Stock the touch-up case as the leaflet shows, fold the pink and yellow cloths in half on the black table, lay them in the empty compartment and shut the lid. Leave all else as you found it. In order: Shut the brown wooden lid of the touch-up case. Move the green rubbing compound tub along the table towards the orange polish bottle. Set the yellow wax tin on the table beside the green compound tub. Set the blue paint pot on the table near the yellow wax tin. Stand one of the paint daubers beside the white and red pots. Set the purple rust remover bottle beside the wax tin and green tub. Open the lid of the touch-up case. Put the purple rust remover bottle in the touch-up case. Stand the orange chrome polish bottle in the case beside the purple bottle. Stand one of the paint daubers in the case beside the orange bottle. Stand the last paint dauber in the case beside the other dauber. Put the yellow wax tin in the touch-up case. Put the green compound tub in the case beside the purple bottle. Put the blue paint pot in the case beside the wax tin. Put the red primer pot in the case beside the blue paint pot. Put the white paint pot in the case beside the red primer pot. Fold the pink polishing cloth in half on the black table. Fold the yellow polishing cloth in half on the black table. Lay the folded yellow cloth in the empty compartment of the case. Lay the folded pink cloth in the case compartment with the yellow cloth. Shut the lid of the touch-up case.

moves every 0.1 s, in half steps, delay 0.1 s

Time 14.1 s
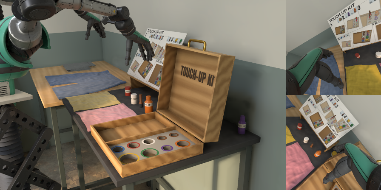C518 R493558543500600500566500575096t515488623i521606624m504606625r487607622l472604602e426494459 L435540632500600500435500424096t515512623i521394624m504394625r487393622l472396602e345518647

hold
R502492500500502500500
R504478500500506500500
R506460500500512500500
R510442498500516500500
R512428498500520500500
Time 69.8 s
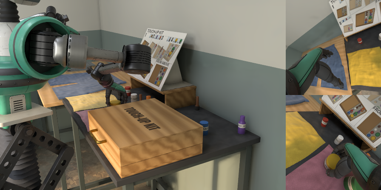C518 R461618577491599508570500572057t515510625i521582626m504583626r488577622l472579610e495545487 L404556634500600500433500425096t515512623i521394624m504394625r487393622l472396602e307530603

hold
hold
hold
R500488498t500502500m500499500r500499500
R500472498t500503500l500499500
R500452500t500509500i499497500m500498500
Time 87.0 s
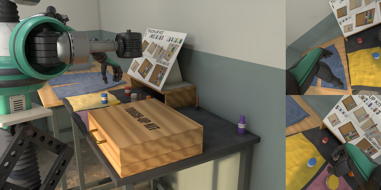C518 R457593596496600507573498568038t515520625i521573625m504574625r488574622l473576609e489536504 L404556634500600500433500425096t515512623i521394624m504394625r487393622l472396602e307530603

R568490446508528506500e532494433
R568490446508528506500e528496433
R568488446510528506500e522498435
R568488446510526506500e520498431
R568490446508526506500e516498430
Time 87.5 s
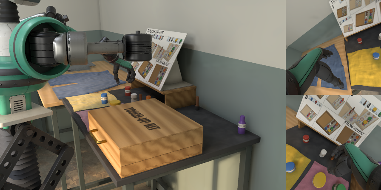C518 R475590582493598516588498548038t515520625i521573625m504574625r488574622l473576609e496535487 L404556634500600500433500425096t515512623i521394624m504394625r487393622l472396602e307530603

R568492448508528506500e512500434
R570492450508528506500e508500438
R571498454512528504500e506500436
R571500456514528500500
R573502458516528498500
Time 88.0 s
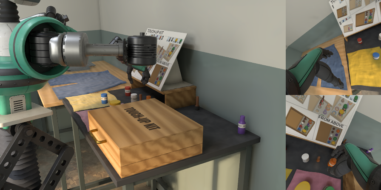C518 R493588569493596527597500525038t515520625i521573625m504574625r488574622l473576609e499535469 L404556634500600500433500425096t515512623i521394624m504394625r487393622l472396602e307530603

R575502460518528499500
R575504464518528499500
R575504464518528499500
R575504464518530499500
R575504464518530501500
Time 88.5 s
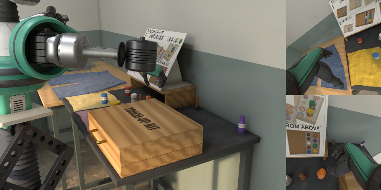C518 R512589560503591542600497500038t515520625i521573625m504574625r488574622l473576609e499537456 L404556634500600500433500425096t515512623i521394624m504394625r487393622l472396602e307530603

R573506466518528501500e495498472
R575506468518528499500e495498476
R573508474516528498500e498500492
R573514484516528498500
R570520500512520498500
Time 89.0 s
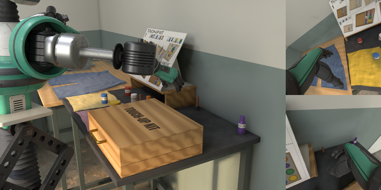C518 R532590552515583553596499474038t515520625i521573625m504574625r488574622l473576609e497537449 L404556634500600500433500425096t515512623i521394624m504394625r487393622l472396602e307530603

R570524512508512498500
R571532526506510496500
R573538536506510496500
R565540542506508496500
R553542542506506498500
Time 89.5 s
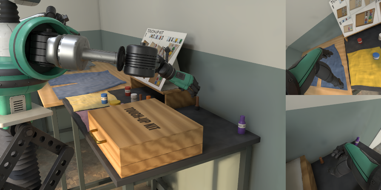C518 R551597556524578557592500461038t515520625i521573625m504574625r488574622l473576609e498541457 L404556634500600500433500425096t515512623i521394624m504394625r487393622l472396602e307530603

R537540537
R521538531e497514548
R511530524
R505520518
R502512508
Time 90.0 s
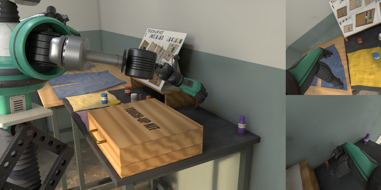C518 R560607565526577559591500459038t515520625i521573625m504574625r488574622l473576609e498546470 L404556634500600500433500425096t515512623i521394624m504394625r487393622l472396602e307530603

hold
hold
hold
R500500502t500505500i500495500m500496500r500495500l500496500
R502504504
R504508508m500496500l500496500
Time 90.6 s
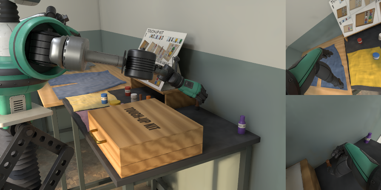C518 R561609566526577558591500459036t515521625i521572625m504573625r488573622l473575609e497547472 L404556634500600500433500425096t515512623i521394624m504394625r487393622l472396602e307530603

R506512510t500504499m500499500
R506514510t500501500m500499500
R504514512t500504499i500498500
R506512510t500499500i500499500
R504510510
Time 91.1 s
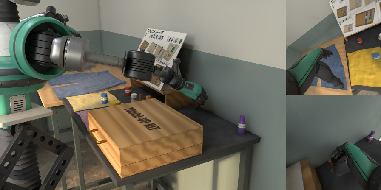C518 R562612569526577558591500459027t515527624i521568625m504569625r488569622l473571609e497549476 L404556634500600500433500425096t515512623i521394624m504394625r487393622l472396602e307530603

R504508506i500501500
R502506504
hold
hold
hold
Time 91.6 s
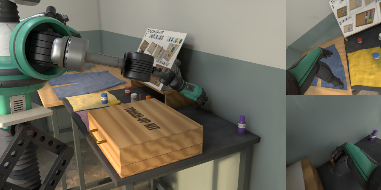C518 R563614570526577558591500459028t515526624i521568625m504569625r488569622l473571609e496550478 L404556634500600500433500425096t515512623i521394624m504394625r487393622l472396602e307530603

Rt500504500i500495500m500496500r500494500l500495500
hold
Rt500504500i500495500m500496500r500494500l500495500
Rt500503500i500495500m500496500r500494500l500494500
Rt500503500i500495500m500496500r500494500l500495500
Rt500503500i500495500m500496500r500494499l500494500
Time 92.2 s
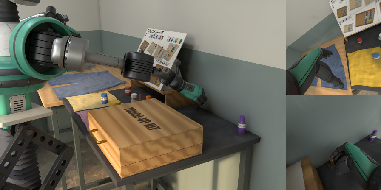C518 R563614570526577558591500459016t515531624i521561626m504563625r488560622l472563609e496550478 L404556634500600500433500425096t515512623i521394624m504394625r487393622l472396602e307530603

Rt500503500i500495500m500496500r500494499l500494500
Rt499504500i500494500m500496500r500494500l500494500
Rt499499500i500499499m500496500l500494500
Ri500500499m500495500
Rt500499500m500495500
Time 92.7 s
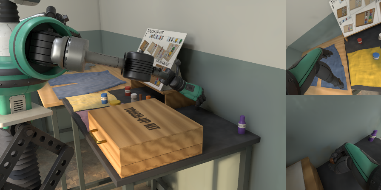C518 R563614570526577558591500459010t515531625i521557626m504557625r488552622l472554610e496550478 L404556634500600500433500425096t515512623i521394624m504394625r487393622l472396602e307530603

Rt501505499i500498500m500501500l501500500
Rt501510498i500495499m500501499
hold
Rt500508498i499494498m500498499r500499500
Ri499494498m500497499
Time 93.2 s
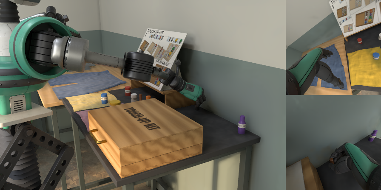C518 R563614570526577558591500459008t515534624i521557626m504557625r488551622l473553610e496550478 L404556634500600500433500425096t515512623i521394624m504394625r487393622l472396602e307530603

hold
hold
R498492498
R494482496
R488470488
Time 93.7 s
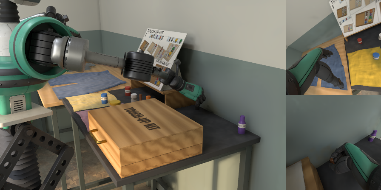C518 R562613570526577558591500459008t515533624i521557626m504556625r488550622l473553610e496550478 L404556634500600500433500425096t515512623i521394624m504394625r487393622l472396602e307530603

R483462475
R477448461
R469440451t501508498i500493498e510466432
R461442453t501509498e506466434
R457452459500498500500t501510497i499492497
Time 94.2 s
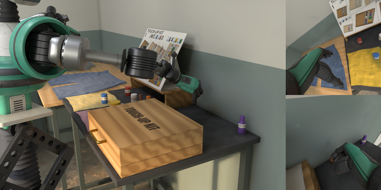C518 R557601561527577558591500459008t515533624i521556626m504556625r488550622l473553610e498545466 L404556634500600500433500425096t515512623i521394624m504394625r487393622l472396602e307530603

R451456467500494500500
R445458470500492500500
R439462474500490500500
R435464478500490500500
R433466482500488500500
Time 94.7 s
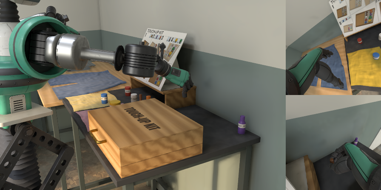C518 R543590553524576560593499464007t514534624i521556626m504556625r488550622l473553610e498539452 L404556634500600500433500425096t515512623i521394624m504394625r487393622l472396602e307530603

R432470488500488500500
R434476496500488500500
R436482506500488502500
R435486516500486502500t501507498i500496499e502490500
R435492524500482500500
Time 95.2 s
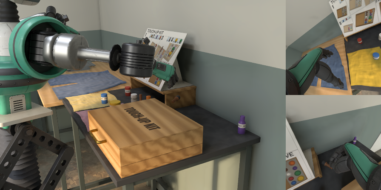C518 R525584552517576562596500473000t515540622i520551624m504555624r488550622l473553610e496537445 L404556634500600500433500425096t515512623i521394624m504394625r487393622l472396602e307530603

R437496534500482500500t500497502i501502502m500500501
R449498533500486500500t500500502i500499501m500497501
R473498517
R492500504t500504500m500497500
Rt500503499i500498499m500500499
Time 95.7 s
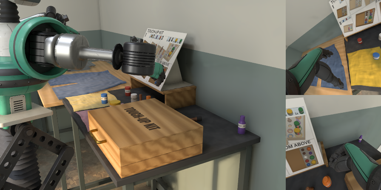C518 R513583558511576564599499484000t515539625i521552626m504552625r488550622l473553610e497537448 L404556634500600500433500425096t515512623i521394624m504394625r487393622l472396602e307530603

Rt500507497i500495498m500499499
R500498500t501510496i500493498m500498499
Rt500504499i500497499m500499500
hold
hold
